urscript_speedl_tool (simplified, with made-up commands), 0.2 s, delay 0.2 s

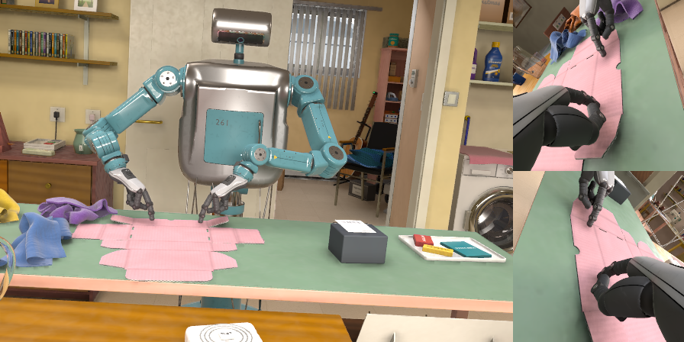R -333 443 1545, 0 100 0, 86 0 -51, 0, tips 32 78 94, 28 110 121, 6 40 64. L -73 443 1568, 0 100 1, 77 0 63, 0, tips 32 -78 94, 29 -110 122, 5 -40 64. Base. Camera 460, 1 18 98, 100 -8 0

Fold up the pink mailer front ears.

right: speedl(in_tool([-0.026, -0.040, -0.086, 0.00, 0.00, 0.00]), a=5)
right: rq_move(255)
right: set_thumb([0.000, 0.000, 0.000])
right: set_index([0.000, 0.000, 0.000])
right: set_middle([0.000, 0.000, 0.000])
left: speedl(in_tool([-0.028, 0.038, -0.087, 0.00, 0.00, 0.00]), a=5)
left: rq_move(255)
left: set_thumb([0.000, 0.000, 0.000])
left: set_index([0.000, 0.000, 0.000])
left: set_middle([0.000, 0.000, 0.000])
set_base([0.000, 0.000, 0.00])
